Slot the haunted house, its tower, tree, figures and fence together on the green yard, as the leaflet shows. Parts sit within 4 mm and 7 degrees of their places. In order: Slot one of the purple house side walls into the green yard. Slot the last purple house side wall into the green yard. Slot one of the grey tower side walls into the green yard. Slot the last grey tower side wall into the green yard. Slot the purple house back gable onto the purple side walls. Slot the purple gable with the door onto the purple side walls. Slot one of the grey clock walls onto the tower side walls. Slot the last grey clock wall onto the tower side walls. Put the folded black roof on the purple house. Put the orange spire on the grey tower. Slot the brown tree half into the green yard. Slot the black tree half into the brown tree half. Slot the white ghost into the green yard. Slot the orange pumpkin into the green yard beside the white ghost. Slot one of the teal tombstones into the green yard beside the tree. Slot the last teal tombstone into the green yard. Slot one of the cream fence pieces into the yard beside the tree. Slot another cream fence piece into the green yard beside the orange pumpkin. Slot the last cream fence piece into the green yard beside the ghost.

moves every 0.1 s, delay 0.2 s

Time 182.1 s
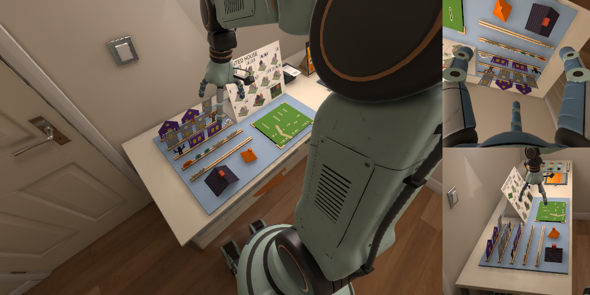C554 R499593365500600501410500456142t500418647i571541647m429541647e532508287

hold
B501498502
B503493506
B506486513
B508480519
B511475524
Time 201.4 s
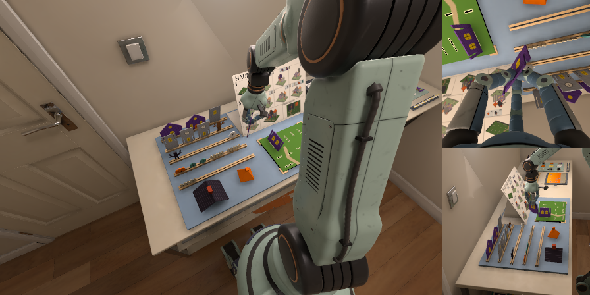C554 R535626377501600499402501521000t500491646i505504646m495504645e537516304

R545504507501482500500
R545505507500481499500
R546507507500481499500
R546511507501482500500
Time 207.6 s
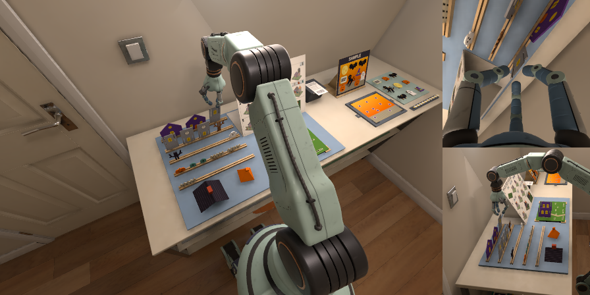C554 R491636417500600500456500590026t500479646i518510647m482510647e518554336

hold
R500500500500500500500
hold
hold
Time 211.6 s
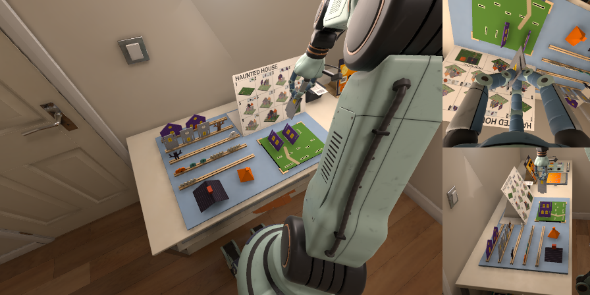C554 R578603387500600500404500472000t500491646i505504646m495504645e553518308

R522550507501493499500
R514551505501496499500
R507548503500497499500
R503541501
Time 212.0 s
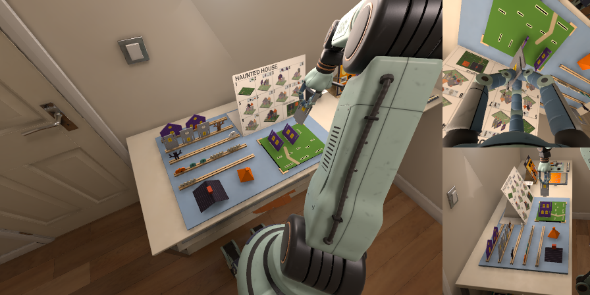C554 R591622390500600500409500458000t500491646i505504646m495504645e560526317

R501530500
R500517500
R499508500
hold
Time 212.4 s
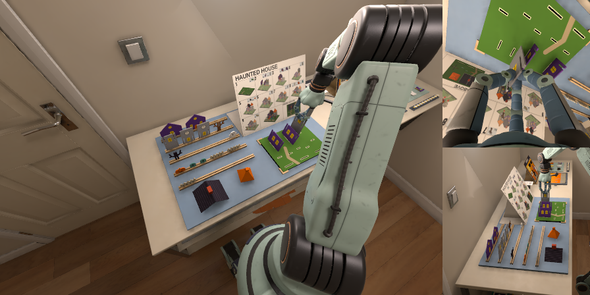C554 R592638391501600500410501456000t500491646i505504646m495504645e562531322

hold
hold
R502503503
R504507505500500499500
R503506504
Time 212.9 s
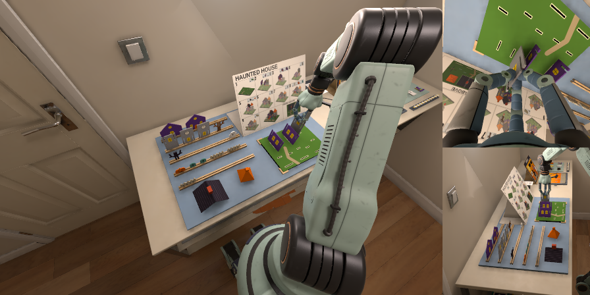C554 R592640391501600500410501457000t500491646i505504646m495504645e562532323

R501504502
R500504500
R500505500
R500505500
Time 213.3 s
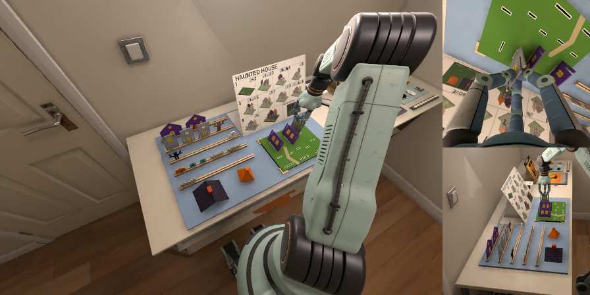C554 R593642393502600500410502456000t500491646i505504646m495504645e562533325

R500505500
hold
hold
hold
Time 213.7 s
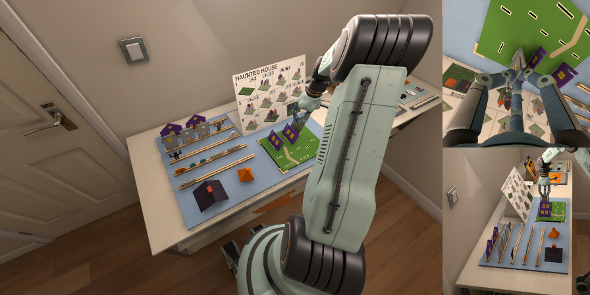C554 R593644393502600500410502456000t500491646i505504646m495504645e563534325

R502500501t500514492i482489487m517489487
R504500502t500499500i499500500m501500500
R504500502t500498500i502501500m498501500
R504500502t500497500i503502500m497502500
R504500502t500491500i509505500m491505500
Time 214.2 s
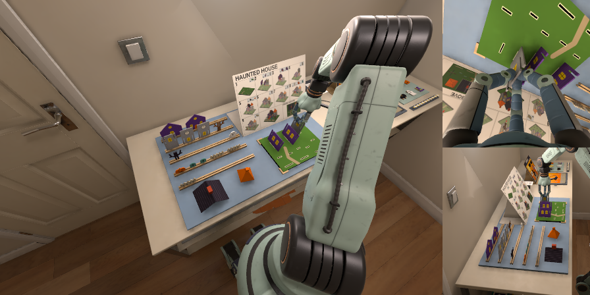C554 R594644393502600500410502457002t500489647i506505646m494505646e563534325

R503499502t500488499i510505500m490505500
R501493501t500493500
R499487500i505502500
R497480499500501500500
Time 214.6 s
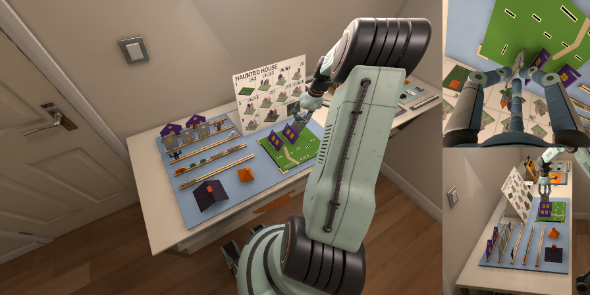C554 R596644394502600500410502457021t500479646i515509646m486509646e564535325

R491475498500503500500m498500500
R475473496500507500500
R460476494500511500500
R450482493500514500500
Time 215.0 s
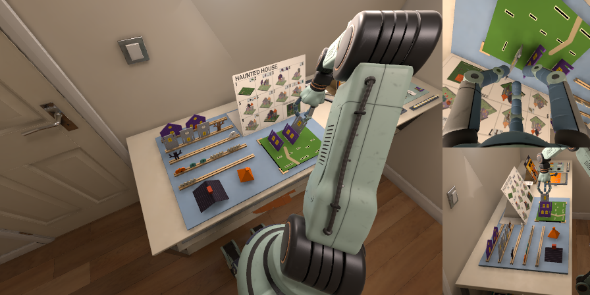C554 R592634393502600501408502460026t500478647i518511646m482510646e560529321

R446488492500516501500
R445492492499516501500
R445495492499516501500
R445498492500516500500
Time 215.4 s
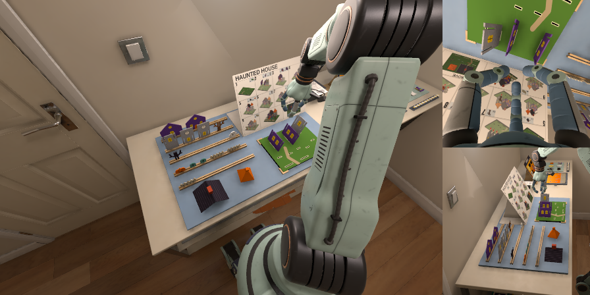C554 R570627391502600501402502480027t500478647i518511646m482510646e549522315

R444500491500517500500
R445501492500517501500
R446502492500516501500
R445502492500516501500
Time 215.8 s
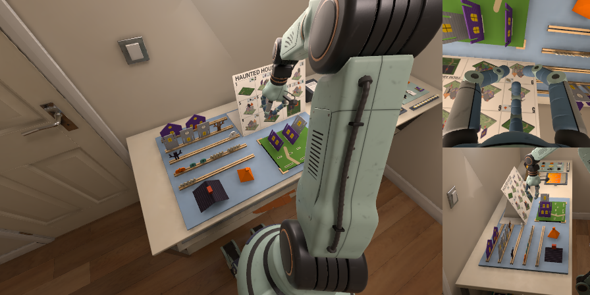C554 R546626387502600500400502505027t500479647i518511646m482510646e540520311

R445502492500516501500
R445503492500517501500
R445504492500517501500
R445505492500516501500
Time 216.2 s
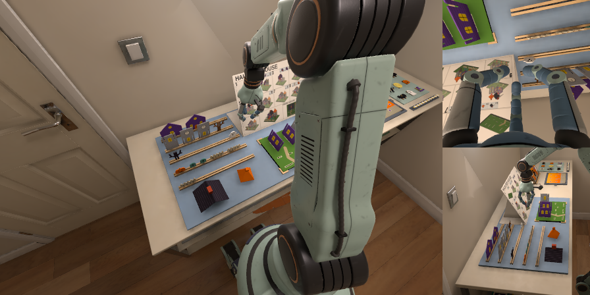C554 R522627384501600501404501529027t500479647i518511646m482510646e531520310

R445505492500516500500
R445505492500516500500
R445504493500516501500
R445505493500517501500
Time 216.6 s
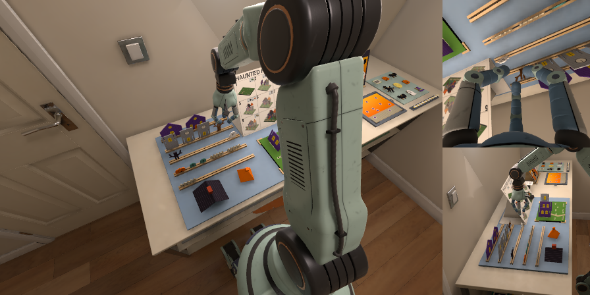C554 R497629381501600500414501552027t500479647i518511646m482510646e522523310

R445505492500517501500
R446505492500516501500
R446505492501516501500
R445507492501516501500
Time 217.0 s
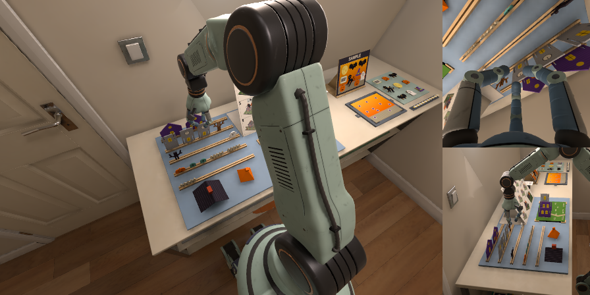C554 R473631378501600500430500571027t500479647i518511646m482510646e511528312

R446507493500516501500
R452507494500515501500
R461508495500512501500
R477510497500507501500
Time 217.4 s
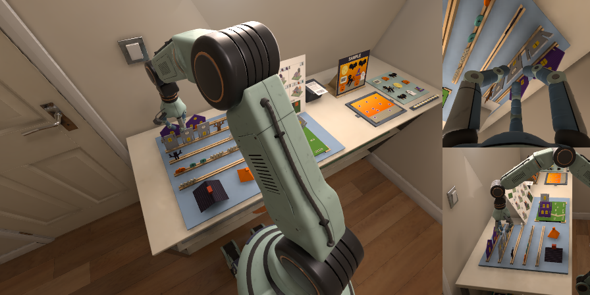C554 R449634375500600500449500586027t500479647i518511646m482510646e499537314

R490511498
hold
R500502500
hold
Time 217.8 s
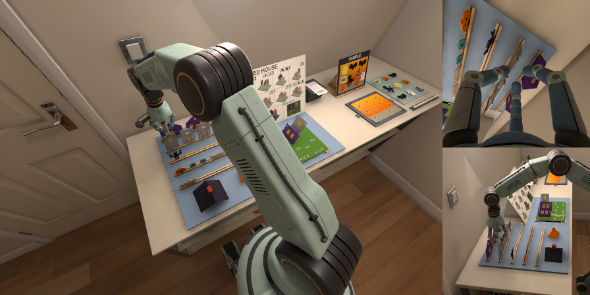C554 R440638373500600500457500590027t500479647i518511646m482510646e495541314

hold
R502507497502500501500t500505500i497498500m503498500
R503514495504500502500
R502514496t500505500i496498500m503498500
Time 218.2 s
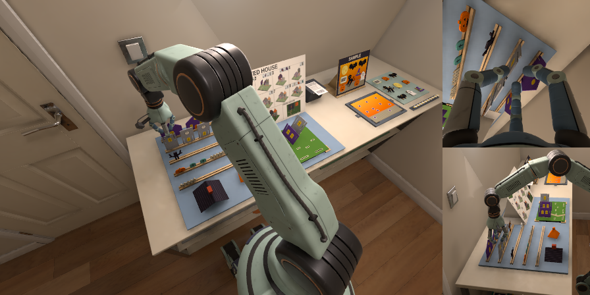C554 R440640373499600502457498590025t500480647i517510646m482510646e496541314

R500510499t500505500i496498500m504498500
R499506501501500500500t500505500i496498500
Rt500505500i496497500m504498500
Rt500505500i496497500m504498500
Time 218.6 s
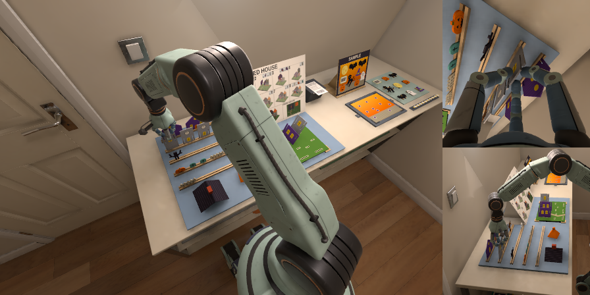C554 R441644372498600505457495590014t500487647i513508646m486508646e496540314

Rt500505500i496497500m504498500
Rt500500499i500499500m504498500
R500499500m504497500
R500493500m504497500
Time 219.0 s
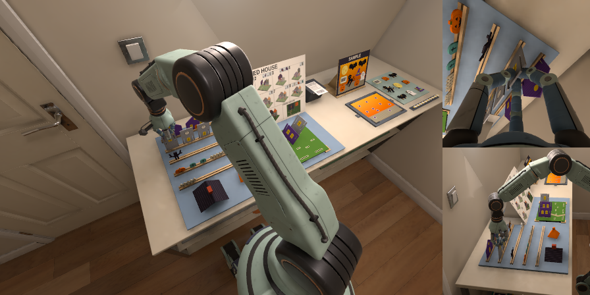C554 R441644372498600505457495590007t500490647i510506647m490507647e495540314

R500484500m505497500
R500470499t500511495i486492492m512492492
R500458499t500521488i474485481m523486480
R502450500t500528480i468481471m529481469
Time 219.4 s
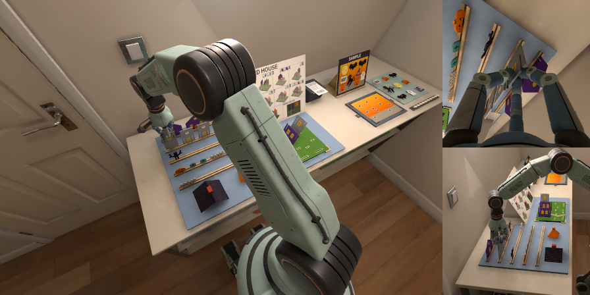C554 R441637372498600505457494590003t500489646i509505646m495504647e497537312

R506450502499498500500t500527481m529482470
R521459506499493500500t500526482m529482471
R537470511500489499500
R547479513500487499500
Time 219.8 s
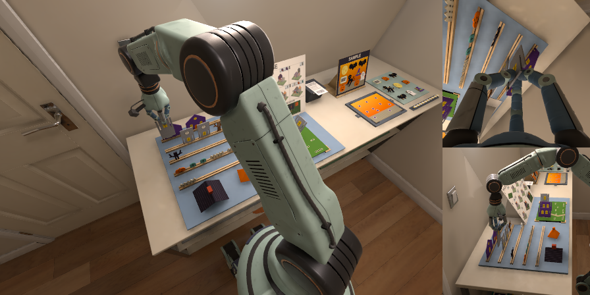C554 R445617373497600504453495588000t500491645i506504645m496504645e503530308

R550485514499486499500
R551489515499486499500
R551492515500485499500
R551493515500485499500
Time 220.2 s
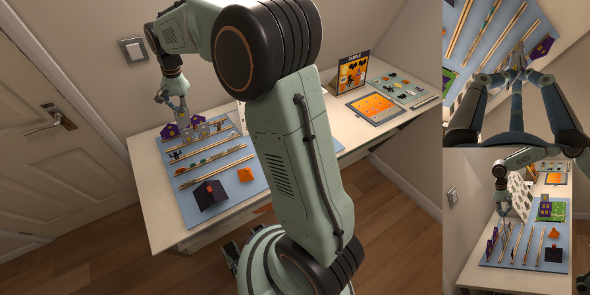C554 R466609379497600504436496576000t500491645i506504645m496504645e514523307

R551494514500485499500
R551494514500485499500
R552494514500485499500
R551495512499485499500
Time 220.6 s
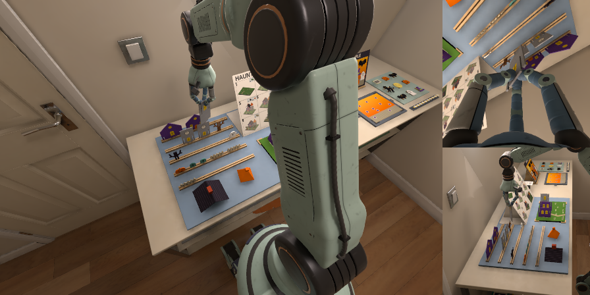C554 R489606385497600503420496560000t500491645i506504645m496504645e524519306

R552494511499485499500
R553494511500485499500
R553494510500485499500
R552495508500485499500
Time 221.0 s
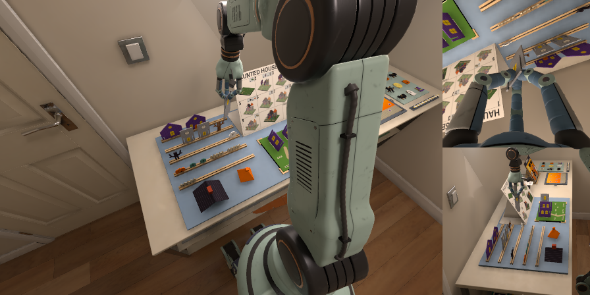C554 R512604390497600502408497540000t500491645i506504645m496504645e531518306

R552495508500485499500
R553494507500485498500
R553494506500485498500
R553494505500485499500
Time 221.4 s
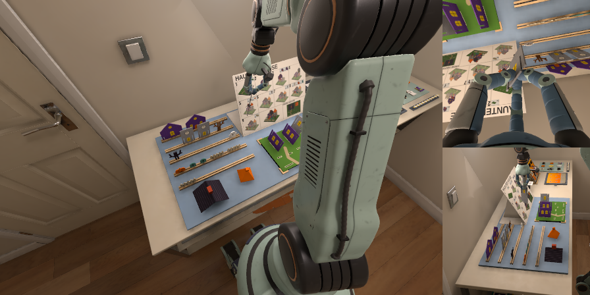C554 R535601393498600501402498518000t500491645i506504645m496504645e539517307

R553495504500485499500
R553495504501485499500
R553495503500485499500
R554496502500485499500
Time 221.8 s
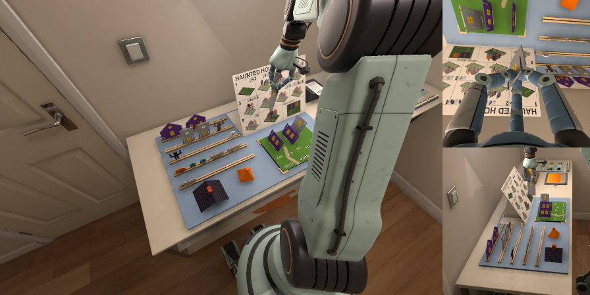C554 R559599395499600501400499496000t500491645i506504645m496504645e546518309

R553498502500486499500
R553502502500486499500
R553506503500485499500
R550515503500486499500
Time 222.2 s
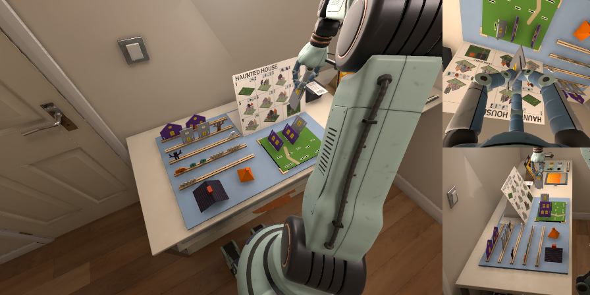C554 R583598395500600501403500474000t500491645i506504645m496504645e555521313

R544525502500488499500
R529538501500492499500
R512548501501496499500
R503553501
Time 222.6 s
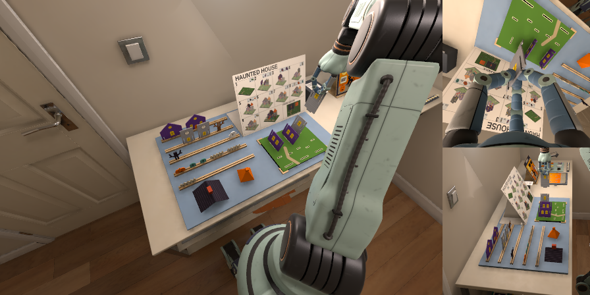C554 R601609395500600500410500457000t500491645i506504645m496504645e564528318

R500552501
R500547500
R500539500
R500527500
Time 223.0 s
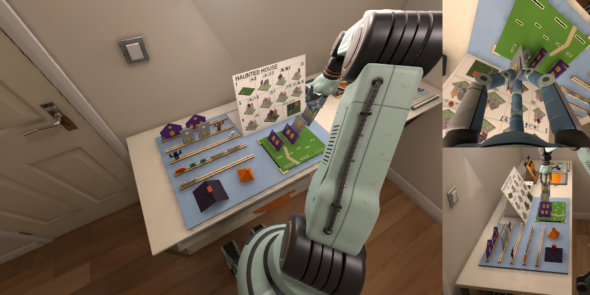C554 R602631396501600501410501456000t500491645i506504645m496504645e566533323

R500516500
R499507500
hold
R500500500
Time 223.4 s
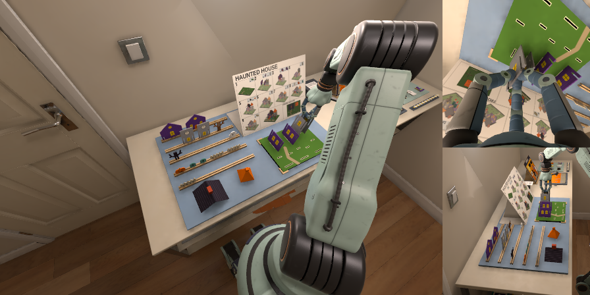C554 R602639396501600501410501456000t500491645i506504645m496504645e567536326

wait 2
R502504503500501501500
R503507506
R503507504
R501504502
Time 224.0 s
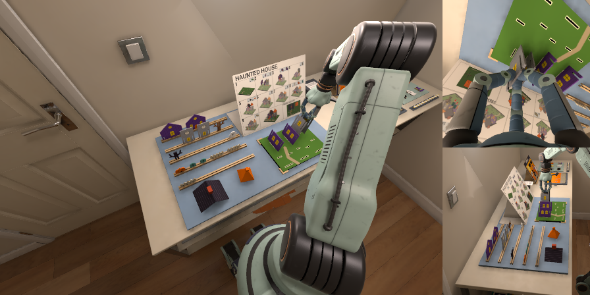C554 R603641397500600501410500457000t500491645i506504645m496504645e568538327

R500503500
R500504500
R500506500
R500505500
